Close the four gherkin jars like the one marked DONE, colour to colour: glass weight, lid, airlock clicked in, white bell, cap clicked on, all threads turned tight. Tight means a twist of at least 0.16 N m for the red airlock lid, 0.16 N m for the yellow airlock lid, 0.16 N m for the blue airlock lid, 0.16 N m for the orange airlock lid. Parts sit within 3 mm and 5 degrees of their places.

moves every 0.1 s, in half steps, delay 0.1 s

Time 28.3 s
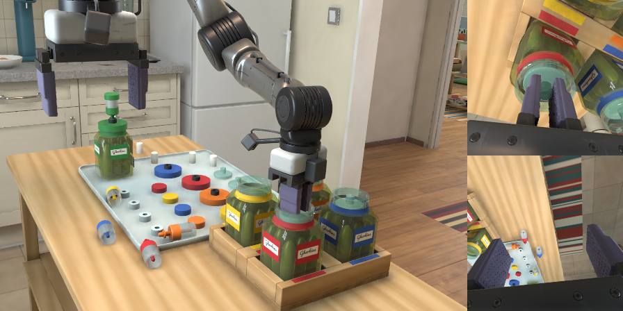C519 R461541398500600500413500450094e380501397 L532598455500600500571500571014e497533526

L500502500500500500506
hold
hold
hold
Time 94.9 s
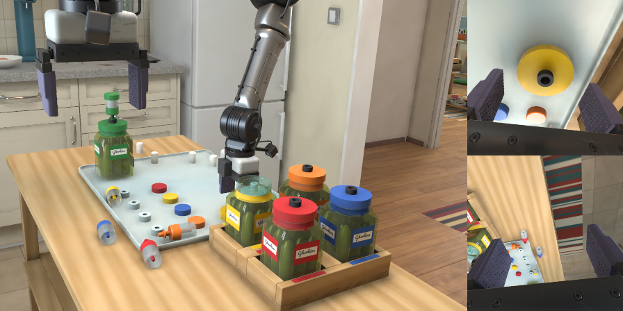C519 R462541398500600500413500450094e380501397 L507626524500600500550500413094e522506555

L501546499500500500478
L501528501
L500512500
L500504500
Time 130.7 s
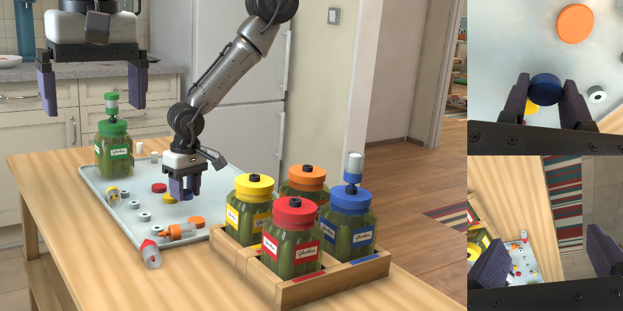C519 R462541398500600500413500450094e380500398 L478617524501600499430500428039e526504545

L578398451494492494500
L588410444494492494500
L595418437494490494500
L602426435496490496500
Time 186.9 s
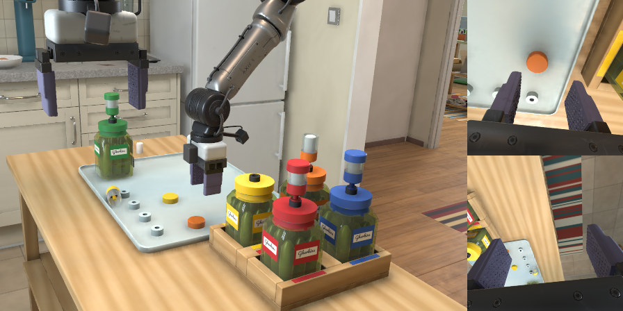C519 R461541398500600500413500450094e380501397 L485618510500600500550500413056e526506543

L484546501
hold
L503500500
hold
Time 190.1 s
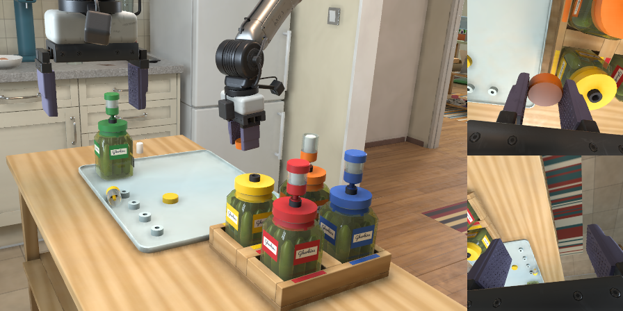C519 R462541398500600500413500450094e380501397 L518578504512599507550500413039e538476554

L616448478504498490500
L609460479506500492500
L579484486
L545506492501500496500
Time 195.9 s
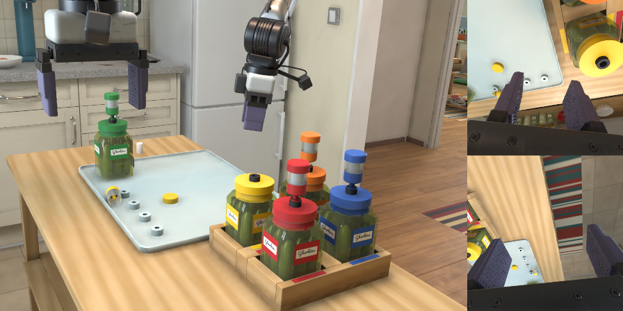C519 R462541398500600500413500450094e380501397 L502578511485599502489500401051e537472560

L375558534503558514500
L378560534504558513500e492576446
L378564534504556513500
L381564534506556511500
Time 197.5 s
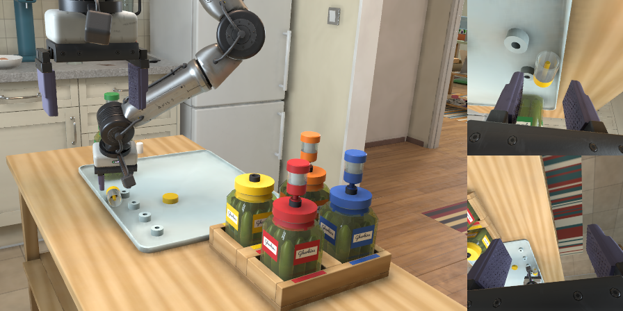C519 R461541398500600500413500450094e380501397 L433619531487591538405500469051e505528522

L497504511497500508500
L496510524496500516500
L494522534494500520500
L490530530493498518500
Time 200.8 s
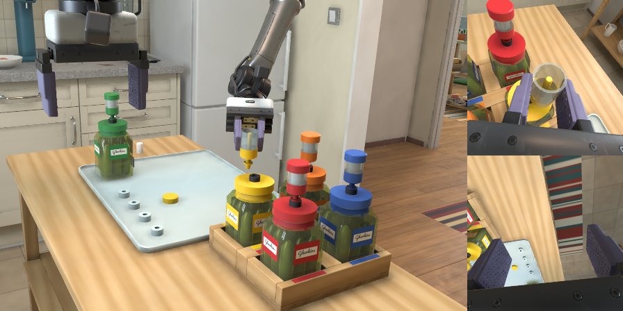C519 R462541398500600500413500450094e380501397 L514577483500541409400500500032e533486559

hold
hold
hold
L500510500
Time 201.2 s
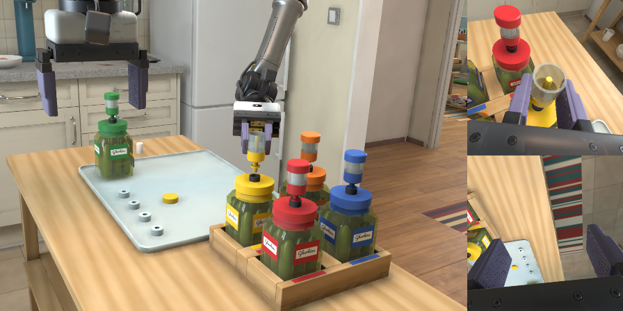C519 R462541398500600500413500450094e380501397 L515578483500541409400500500032e533487559

L501518501
L499518501
L499510501
hold
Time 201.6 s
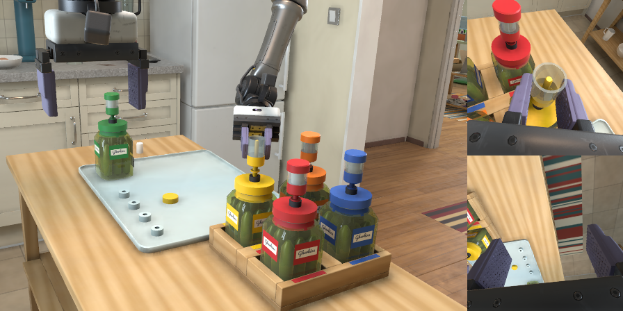C519 R461541398500600500413500450094e380501397 L515581483500541409400500500032e532489558

hold
L500500500
hold
L500502500
L500510500
L500518500
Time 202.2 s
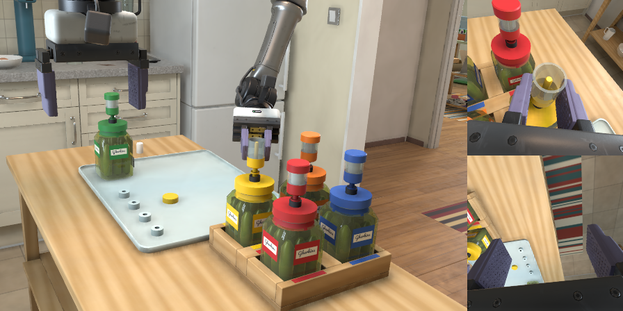C519 R462541398500600500413500450094e380501397 L515581483500541409400500500032e532489557

L500522500
L500526500
hold
hold
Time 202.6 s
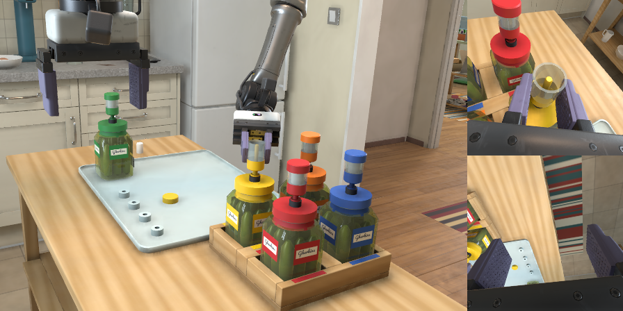C519 R462541398500600500413500450094e380501397 L515582483500539408400499500032e531491557

L500524500
hold
L500522500
L500512500
L500502500
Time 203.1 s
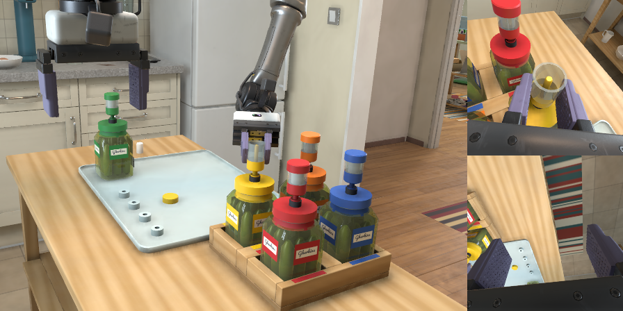C519 R462541398500600500413500450094e380501397 L515582483500539408400499500032e532491557

L500498500
hold
L500498500506500500500
hold
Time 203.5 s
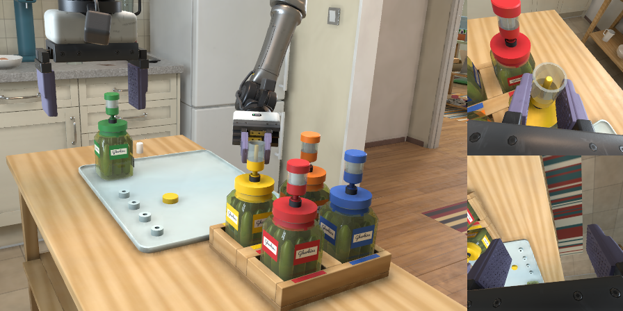C519 R461541398500600500413500450094e380501397 L515582483500540408400500500032e532491557

hold
L500500500500500500500
hold
hold
hold
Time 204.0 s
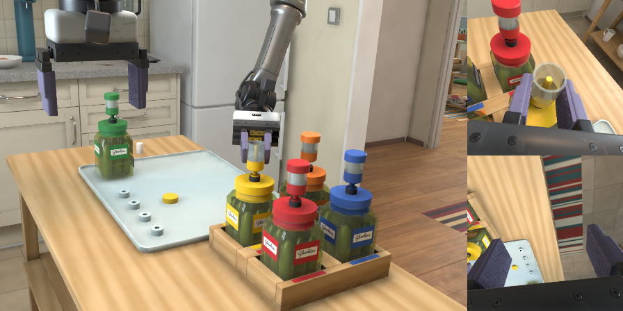C519 R462541398500600500413500450094e380501397 L515582483500539408400500500032e532491557

hold
hold
hold
hold
L500500500500500500513
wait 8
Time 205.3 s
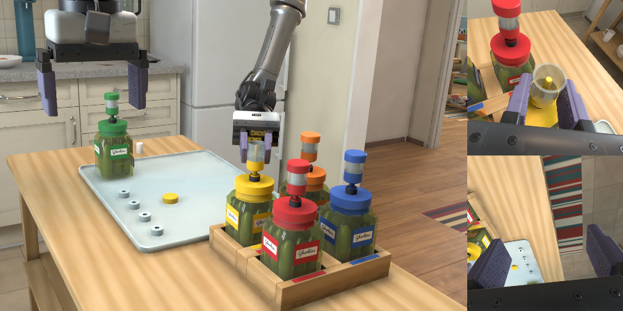C519 R462541398500600500413500450094e380501397 L515582483500539408400500500043e532491557

hold
hold
hold
L500470500503500500500
L501440501
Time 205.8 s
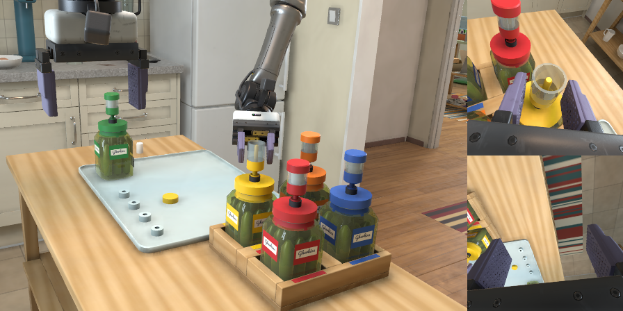C519 R461541398500600500413500450094e380501397 L514580483500540408400500500045e532489558

L500432506
L493446516503500500493
L473472544506496500500
L456500580511492500500
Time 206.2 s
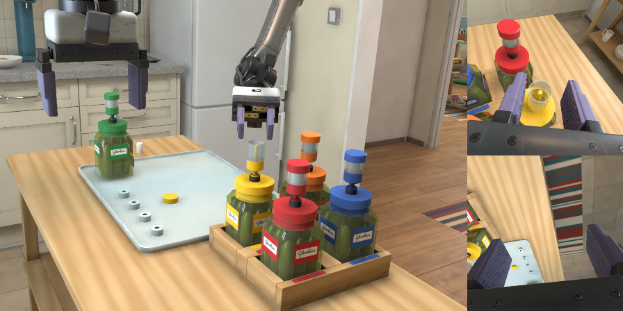C519 R462541398500600500413500450094e380501397 L513569487501543410400500499045e534479564

L440522607518486501500
L436532617524484501500
L435536619528482503500
L436536620527480504500
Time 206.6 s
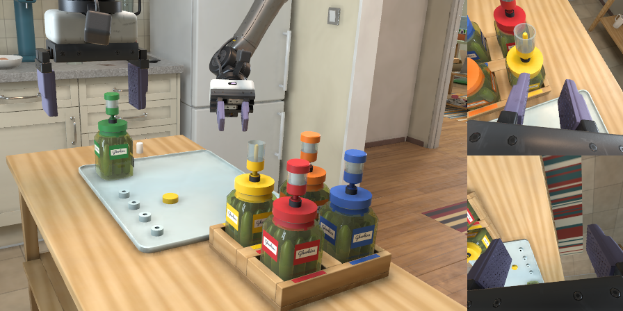C519 R462541398500600500413500450094e380501397 L500575510510557418401500488038e531478570

L436538620527480504500e486524511
L435538619527482504500e484532507
L435540616527484507500
L433540620525482509500
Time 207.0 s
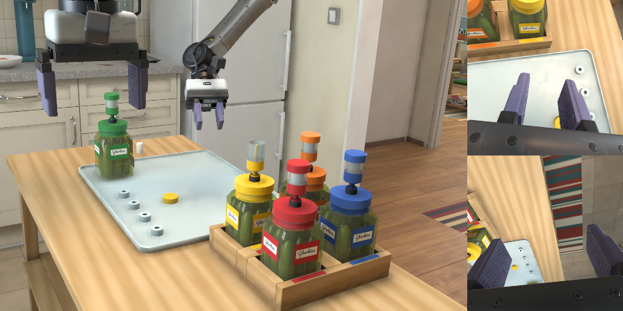C519 R462541398500600500413500450094e380501397 L486582535518572433403500474038e527484573

L435540621525482509500
L435540619525482509500
L435542619524484510500
L433542620524482510500e456552515
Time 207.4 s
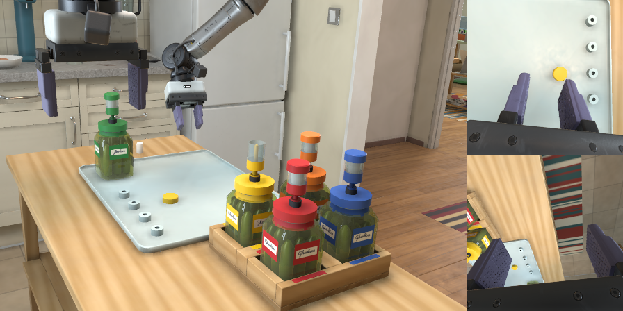C519 R462541398500600500413500450094e380501397 L471592564520585451408499461038e520494577

L433540620524482510500e453552515
L435540616523482511500e449548520
L433542617523482511500e443546522
L432542619524482513500e439544521
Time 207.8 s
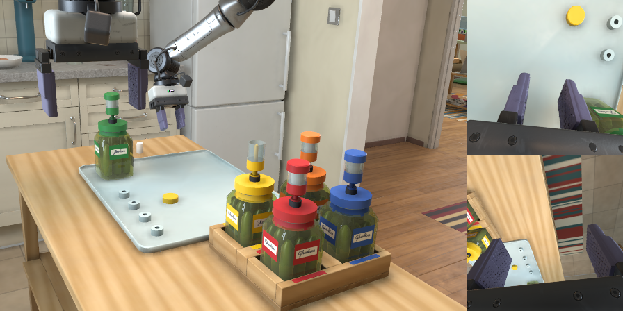C519 R462541398500600500413500450094e380501397 L459599586519592466413500450038e509505581

L432544619524482516500e436542521
L433544620524482516500e432540522
L432544619524482516500
L430544617523482517500
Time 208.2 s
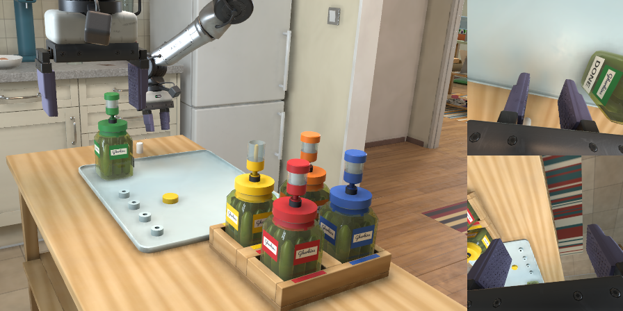C519 R461541398500600500413500450094e380501397 L442609614511598486421500438038e494513586

L432548616521482518500
L435548613520482517500
L443548596516486513500
L457544573511492509500
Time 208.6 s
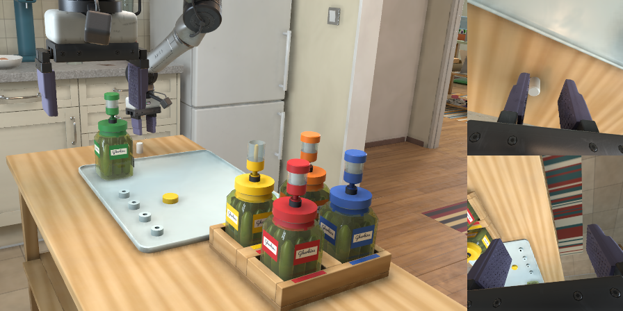C519 R461541398500600500413500450094e380501397 L431618634502600497428500430038e474519591

L477528540
L491512514
L504504501
hold
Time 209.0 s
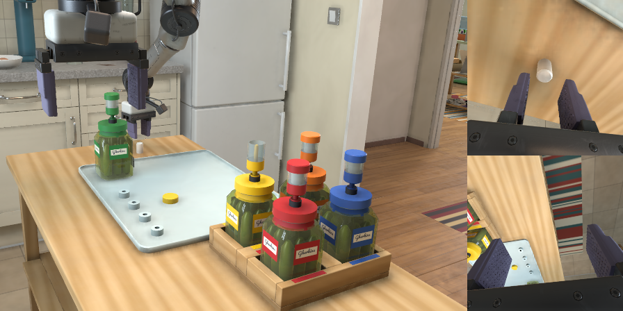C519 R462541398500600500413500450094e380501397 L428622639500600500429500429038e465521592

L501502499
L500514500
L500528500
L499534499
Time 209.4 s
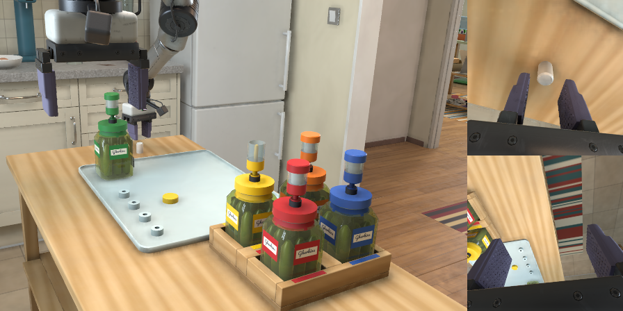C519 R462541398500600500413500450094e380501397 L428625639500600500429500429038e462522591

L500530500501500501479
L501518501
L501508501
hold
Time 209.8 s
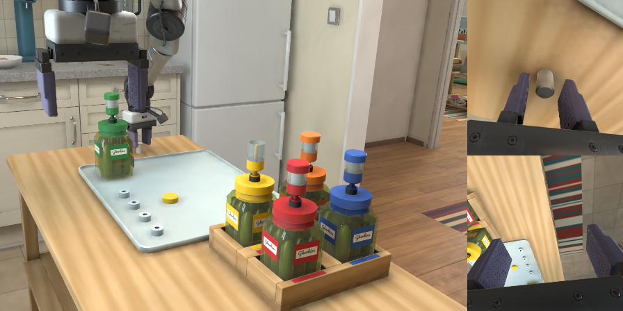C519 R462541398500600500413500450094e380501397 L428629639500600500429500429032e456524590

L500502500
hold
hold
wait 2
L504478493
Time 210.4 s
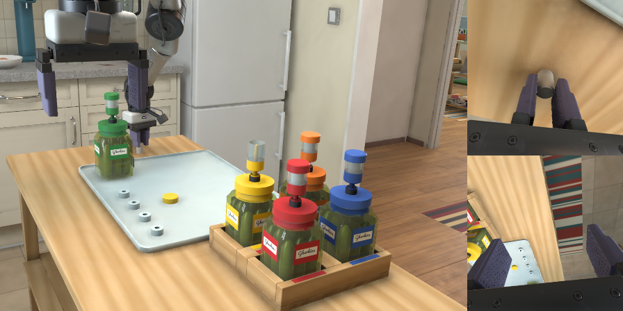C519 R461541398500600500413500450094e380501397 L428629639500600500429500429021e456524590

L510456482e588486500
L530446456
L540450429
L550452408
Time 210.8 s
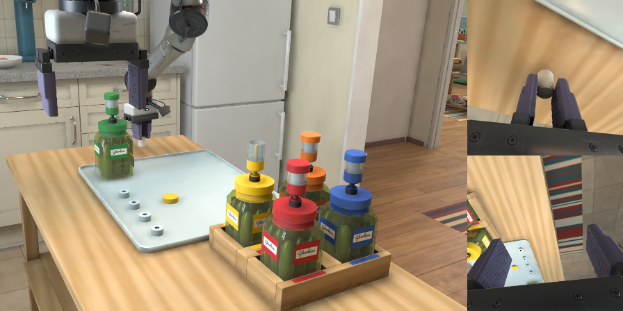C519 R461541398500600500413500450094e380501397 L432619631500600501429501429021e478520589

L558450397
L563448387e616456466
L565450384e605452464
L563452384e593448466
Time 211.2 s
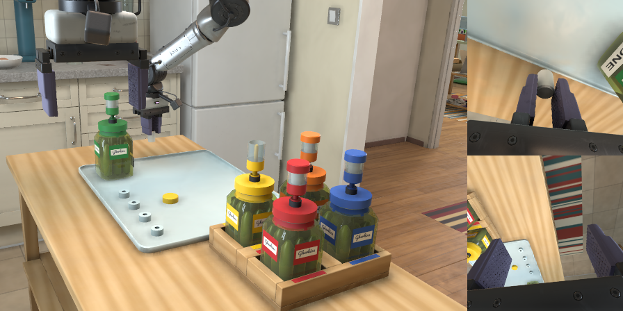C519 R462541398500600500413500450094e380501397 L445609609500600501429501429021e502510582

L563452387e584442471
L564452386e575440471
L565452384e568436472
L563454384e559438472
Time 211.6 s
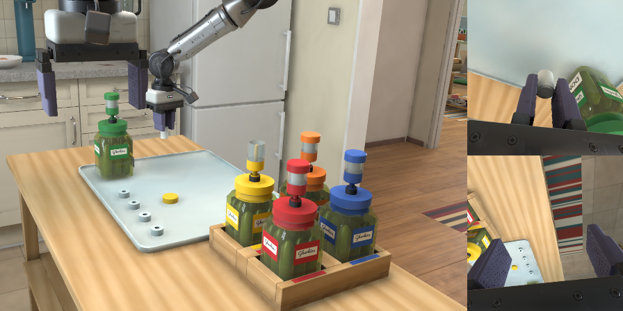C519 R462541398500600500413500450094e380501397 L459597582500600501429500429021e518498576

L563454384
L563456387
L564456388
L563456387
